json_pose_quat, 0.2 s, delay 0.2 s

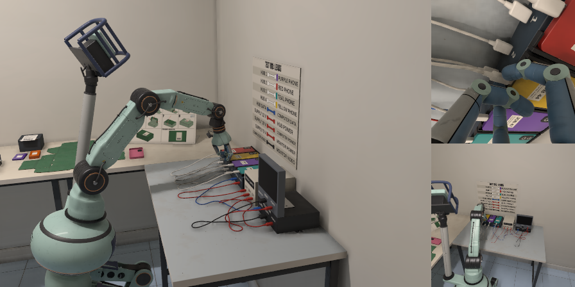R 585 169 64, 19 4 -98, 98 -6 18, 20, tips 0 28 102, 12 0 133, -13 1 133. Base. Camera 125 -1567 710, 22 93 -30, 97 -24 -2
{"arm": {"position": [0.585, 0.169, 0.064], "rotation": [0.050, 0.722, 0.685, 0.082], "gripper": 0.020, "thumb": [0.000, 0.028, 0.102], "index": [0.012, 0.000, 0.133], "middle": [-0.013, 0.001, 0.133]}, "base": [0.000, 0.000, 0.000]}

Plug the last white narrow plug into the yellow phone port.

{"arm": {"position": [0.587, 0.168, 0.066], "rotation": [0.050, 0.722, 0.685, 0.083], "gripper": 0.005, "index": [0.001, 0.001, 0.127], "middle": [-0.002, 0.002, 0.127]}}
